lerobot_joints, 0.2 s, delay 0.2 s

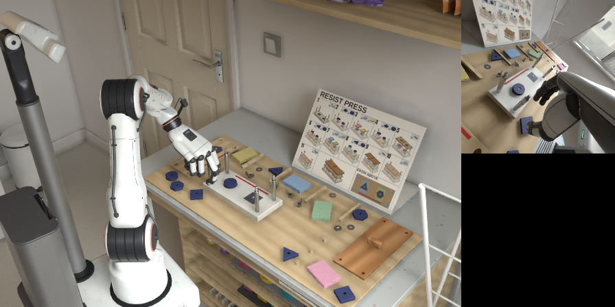R joints -52 18 107 -60 93 106, 442 279 96, 1 0 -100, 35 -94 0, 56, tips 21 28 176, 34 105 178, 8 105 178, -14 57 93, -30 56 85. Torso joints 495. Base. Camera -289 -1033 1185, 45 69 -56, 82 -58 -5
{"j1.pos": -51.7, "j2.pos": 17.7, "j3.pos": 107.2, "j4.pos": -60.1, "j5.pos": 93.4, "j6.pos": 106.3, "grip.pos": 41, "thumb_x.pos": 21.2, "thumb_y.pos": 28.0, "thumb_z.pos": 176.3, "index_x.pos": 33.5, "index_y.pos": 105.0, "index_z.pos": 178.1, "middle_x.pos": 8.5, "middle_y.pos": 104.9, "middle_z.pos": 177.8, "ring_x.pos": -14.2, "ring_y.pos": 57.5, "ring_z.pos": 93.5, "little_x.pos": -30.2, "little_y.pos": 55.6, "little_z.pos": 84.8, "t1.pos": 495.1, "forward.pos": 0.0, "left.pos": 0.0, "turn_left.pos": 0.0}

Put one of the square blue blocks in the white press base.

{"j1.pos": -49.4, "j2.pos": 25.3, "j3.pos": 97.4, "j4.pos": -54.9, "j5.pos": 108.9, "j6.pos": 116.7, "grip.pos": 41, "thumb_x.pos": 21.5, "thumb_y.pos": 28.3, "thumb_z.pos": 176.3, "index_x.pos": 33.5, "index_y.pos": 105.1, "index_z.pos": 178.0, "middle_x.pos": 8.4, "middle_y.pos": 104.9, "middle_z.pos": 177.8, "ring_x.pos": -13.9, "ring_y.pos": 57.5, "ring_z.pos": 92.7, "little_x.pos": -29.5, "little_y.pos": 55.9, "little_z.pos": 84.4, "t1.pos": 495.1, "forward.pos": 0.0, "left.pos": 0.0, "turn_left.pos": 0.0}
